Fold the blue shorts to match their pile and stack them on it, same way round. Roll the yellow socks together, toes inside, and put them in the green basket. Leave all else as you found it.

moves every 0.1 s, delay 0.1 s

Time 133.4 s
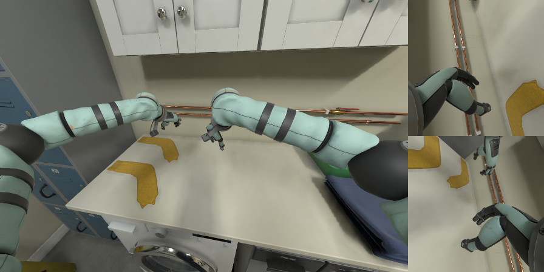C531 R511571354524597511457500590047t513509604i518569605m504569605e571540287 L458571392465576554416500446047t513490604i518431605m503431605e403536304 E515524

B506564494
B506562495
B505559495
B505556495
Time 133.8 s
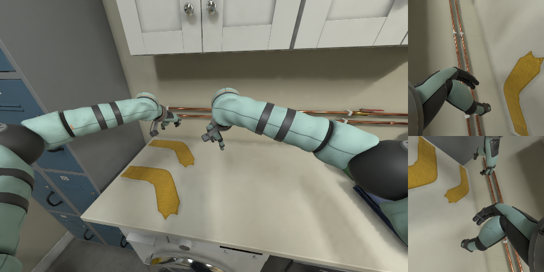C531 R511571354524597511457500590047t513509604i518569605m504569605e574540285 L458571392465577554416500446047t513490604i518431605m503431605e406536302 E515524

B504553496
B504549496
B504544496
B504540496
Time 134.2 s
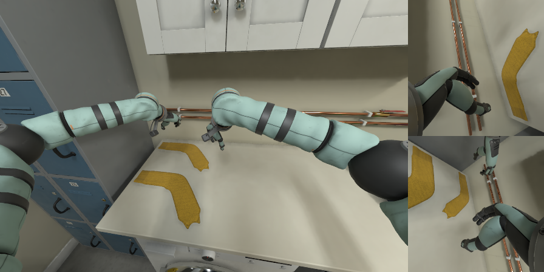C531 R511571354524597511457500590047t513509604i518569605m504569605e571540286 L458571392465576554416500446047t513490604i518431605m503431605e403536304 E515524

B503535497
B502530497
B502526498
B502521498
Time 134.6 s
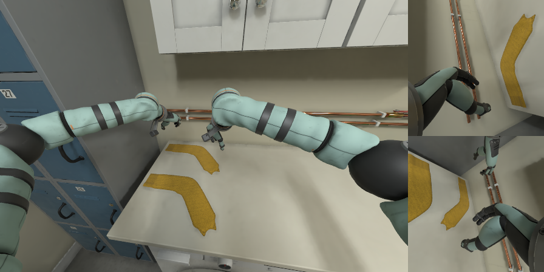C531 R511571354524597511457500590047t513509604i518569605m504569605e572540286 L458571392465576554416500447047t513490604i518431605m503431605e404536304 E515524

B501515499
B501510499
B501505500
hold
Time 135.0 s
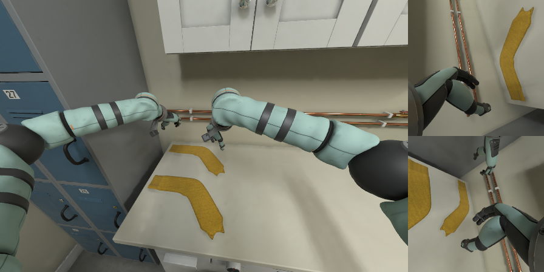C531 R511571354524597511457500590047t513509604i518569605m504569605e571540286 L458571391465576554416500447047t513490604i518431605m503431605e403536304 E515524

hold
hold
hold
R501501503 L499501508
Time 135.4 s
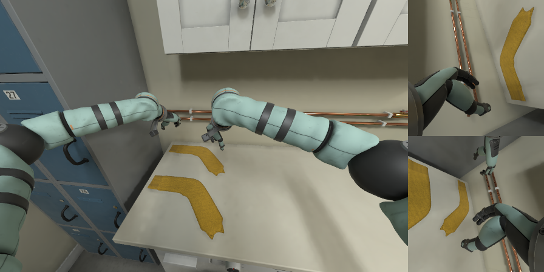C531 R511571354523597511457500590047t513509604i518569605m504569605e571540287 L458571392465576554416499446047t513490604i518431605m503431605e402536304 E515524

R503503507 L498503517
R504504510 L498504522
R505504511 L498504524
R504504510 L497503523
